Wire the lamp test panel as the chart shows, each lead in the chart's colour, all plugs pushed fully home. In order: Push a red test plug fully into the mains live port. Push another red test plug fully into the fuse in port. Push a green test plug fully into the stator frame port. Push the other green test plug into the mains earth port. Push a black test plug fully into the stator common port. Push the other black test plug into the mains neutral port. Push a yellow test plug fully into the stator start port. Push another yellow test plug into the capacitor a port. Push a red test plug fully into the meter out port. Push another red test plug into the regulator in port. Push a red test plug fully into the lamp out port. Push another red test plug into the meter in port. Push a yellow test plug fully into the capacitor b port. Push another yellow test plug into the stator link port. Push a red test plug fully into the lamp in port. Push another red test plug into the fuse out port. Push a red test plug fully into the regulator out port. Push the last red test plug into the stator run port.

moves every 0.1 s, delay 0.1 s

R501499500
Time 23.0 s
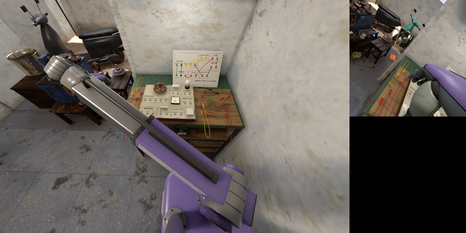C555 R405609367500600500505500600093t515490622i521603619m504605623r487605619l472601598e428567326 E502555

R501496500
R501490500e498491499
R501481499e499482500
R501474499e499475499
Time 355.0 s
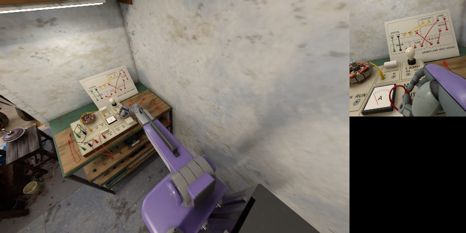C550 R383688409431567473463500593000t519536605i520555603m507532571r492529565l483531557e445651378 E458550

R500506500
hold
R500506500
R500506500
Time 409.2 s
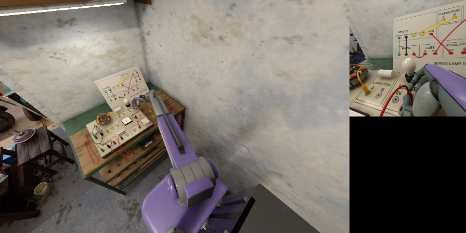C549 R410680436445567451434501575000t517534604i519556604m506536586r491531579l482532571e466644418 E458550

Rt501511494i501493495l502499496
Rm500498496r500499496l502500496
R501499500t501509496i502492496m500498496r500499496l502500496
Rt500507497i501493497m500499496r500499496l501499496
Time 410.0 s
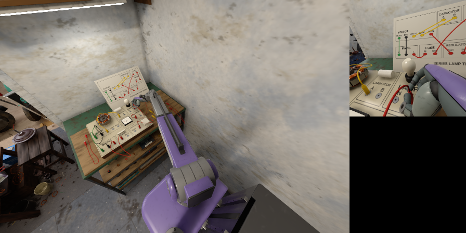C549 R410680436445567451434501575000t518538603i519556603m507533577r492529571l484530561e466644419 E458550

R500501500t501514492i503487491m500499496r500499496l500501498
R500502500t502516490i503485489r500500496
R501503500t502517489i504484488m500500497l500501499
Rt502518488i504484487r500500497l500500499
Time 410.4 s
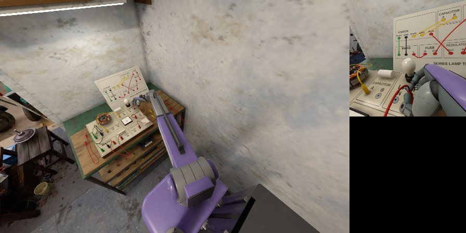C549 R409680436445567451434501575000t518538603i519555603m507531572r492528566l483531558e466644419 E458550

R501504500m500501498r500500497
R501505500
R501505500
R501506500
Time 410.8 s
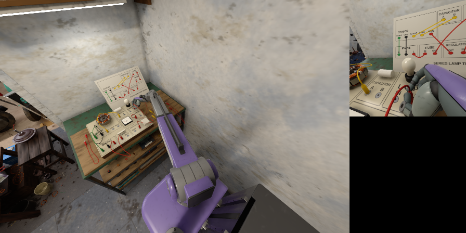C549 R410680437445567451434500575000t519538603i520554602m507532570r492528564l483531556e466644419 E458550

R501507501
R501507501
R501508501
R502509501
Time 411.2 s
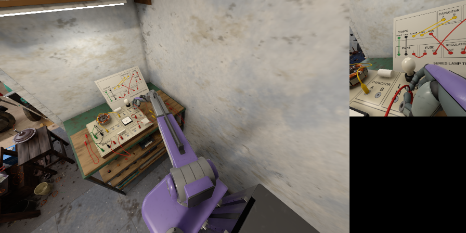C549 R410680437445567451434500575000t519538602i520554602m507532570r492528564l483530556e466644420 E458550

R502510501
R502511501
hold
hold
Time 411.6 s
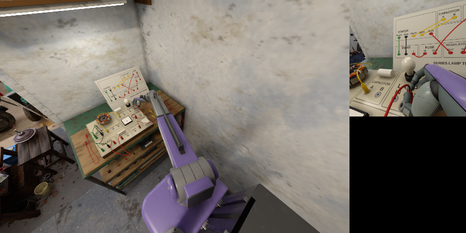C549 R410681437445567451434500575000t520538602i520555602m507532570r492528564l483530556e466645420 E458550

R501507501
R501503501
R501500501
R502497500t500517490i503484489
R502497500t500512494i502489493m500500503r500501502l501500502
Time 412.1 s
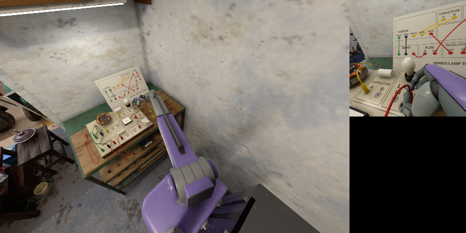C549 R410680437445568451434500575000t520539603i520555602m507532570r492528564l483530556e466644419 E458550

Rt499502499i500500499m500502507r499502506l500501509
R501499501500500501500t499494501i498509502m500504512r499501508l500500510
R501499500t499493501i498510502m500504510r499501504l499502511
Rt498492502i498509502m500500508r500500505
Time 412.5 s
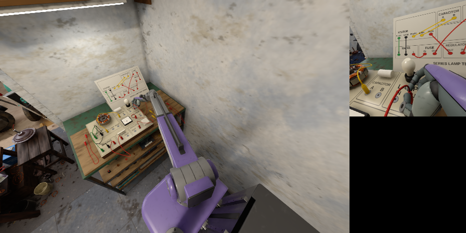C549 R410680436445567451434500575000t518537604i519558603m507534577r492530571l483531563e467643419 E458550

Rt499496500i499503501m499501506r500501503
Rt500499499r500501503
Rt500503499i500498500m500501502r500501502l501500502
Rt501505500i501495499
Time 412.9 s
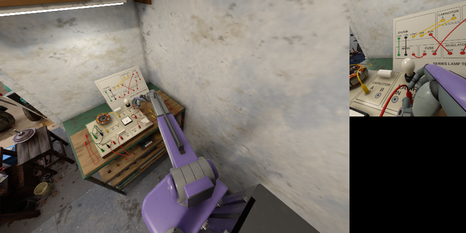C549 R410680436445567451434500575006t517530604i518566605m506536586r492531576l481532569e467644419 E458550

Ri501495499l501500501
Rt500503500i501495499
Ri501495499
Rt500501500i501495499
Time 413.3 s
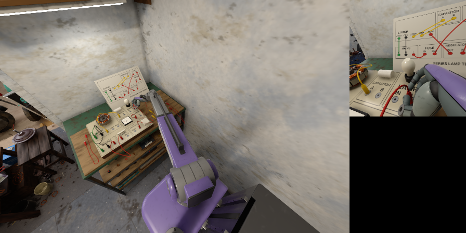C549 R410680436445567451434500575000t518535604i519560605m507536587r492531578l482532571e467644419 E458550

Rt500502500i500495499
Rt500502498i500497498m500500499
Rt501507495i501494495m500499496r500499496l501500497
Rt502512492i503490492m500498496l502499496
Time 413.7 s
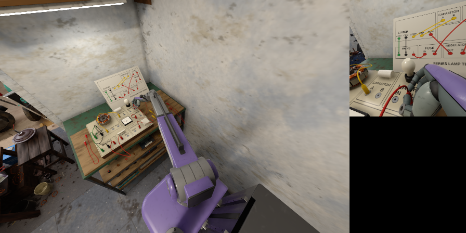C549 R410680436445567451434500575000t517535605i519557604m507536587r492531578l482532571e467644419 E458550

Ri503489492m500498496r500499496
Rt501514492i503487492m500498496r500499496l502499496
Rt501514491m500498496r500499496l501499496
Rt501515491m500499496r500499496l501499496
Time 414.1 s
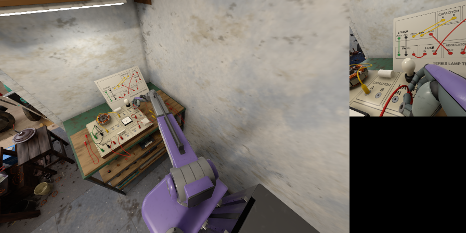C549 R410680436445567451434500575000t519537604i519556603m507534582r492530574l483531567e467644419 E458550

R501499500t501515490i503487491m500499496r500499496l501500496
Rm500499496r500499496l501500497
Rt501516489i503485489m500499496r500499496l501500497
Rt501517489m500499496r500499496
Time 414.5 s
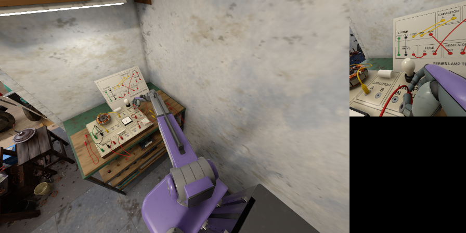C549 R410680436445567451434500575000t519537604i519556603m507532576r492529569l483530560e467644419 E458550

R501500500i503484488m500500496r500500496l501501498
R501502500t501515490i503486490m500500497
R501503500t500511493i502490493m500500497r499500497l500501498
R501504500m500500497r499500497
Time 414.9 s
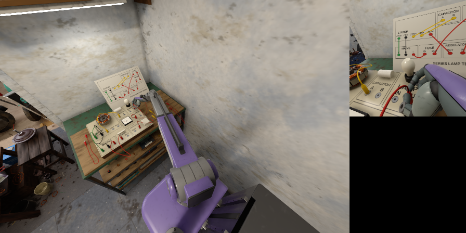C549 R410680437445567451434500575000t519537604i520555603m507532572r492529565l483530557e467644419 E458550

R501504500t500513492i503488492
R501505500t500515491i503487491
R501506500t500516489i503485489l501500501
R501507500t501518488i504484488
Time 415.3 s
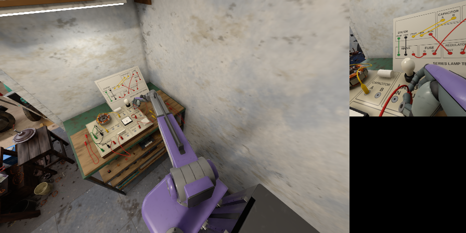C549 R410680437444567451434500575000t520537604i519555603m507532569r492528564l483531556e467644419 E458550

R500507500m500500501
R500508500t500519488
R501509500i504484488
R501510500
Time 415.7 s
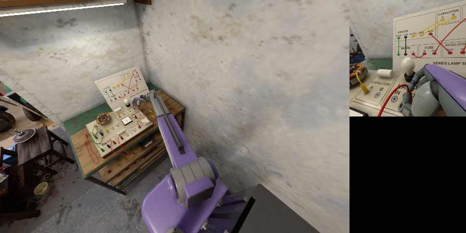C549 R410681437444567451434500575000t520537604i520555602m507532570r492528564l483531556e466645420 E458550

R501511500
R501512500
hold
hold
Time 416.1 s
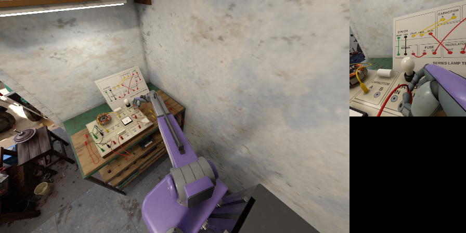C549 R410681437444567451434499575000t521537603i520555602m507532570r492528564l483531556e466645420 E458550

hold
R501505500
R501500500
R501497500
R501496500t500514492i503487492
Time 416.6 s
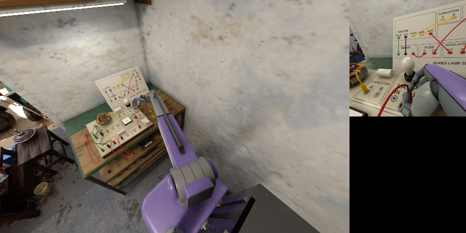C549 R410681437445568451434500575000t521537604i519555602m507532570r492528564l483531556e466645420 E458550

Rt500505497i501495497r500500499l500500501
Rt501499499i500500499r500500499l499500500
Rt501499499i500501499r499500500l501500500
Rt501499500r499500500l501500500
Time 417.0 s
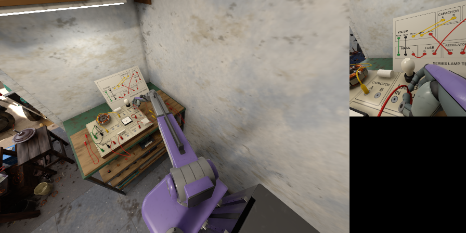C549 R410680437445567451434500575000t520537605i519556603m507532570r492528564l482531556e467644419 E458550

Rt500499500i500501500r500500501
Rt500497499i500503500r501500500
Rt499493500i499508501m500500504r500500503l500500502
Rt498494501i499507502m500501507r500499505l500500508
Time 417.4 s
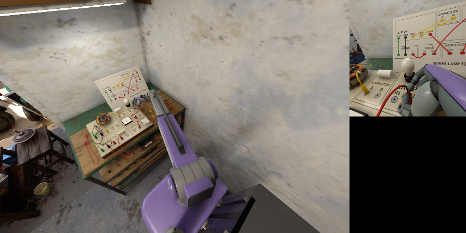C549 R410680437445567451434500575000t521535604i519558603m507532570r492528564l482531556e467644419 E458550

Rt498498500m500500509r499501509l500500507
Rt498500500i499502501m499502510r500501506l500501509
R502498500m499503509r500501504
R504495502r500501503l500502504
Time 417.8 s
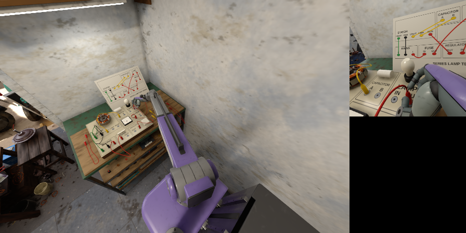C549 R410680437445567451434500575004t519530604i518565605m507532578r492528571l482530563e467644419 E458550

R509491507r500501503l500501502
R514487511m500501502l500501502
R521485515m500501502r500501502l500501503
R525486515
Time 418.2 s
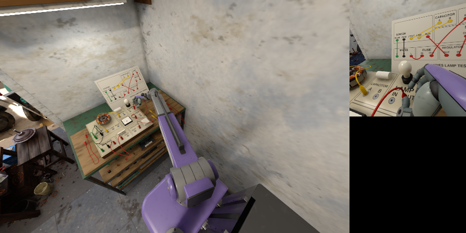C549 R412678439445567451433500575005t518530604i518566605m506535585r492530576l482532568e469641421 E458550

R518491510r499501501
R509496504
hold
hold
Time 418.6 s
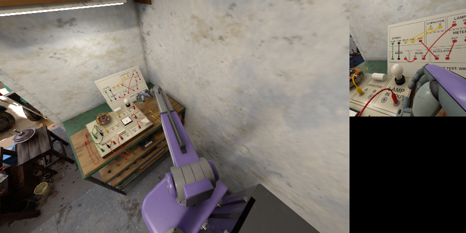C549 R420673444445567451434500575006t518530604i518566605m506536587r491531578l482533570e475638425 E458550

hold
R488506491
R477513484t499501500i500499500
R475515482t500503499i501497499m500500499r500500499l501500500
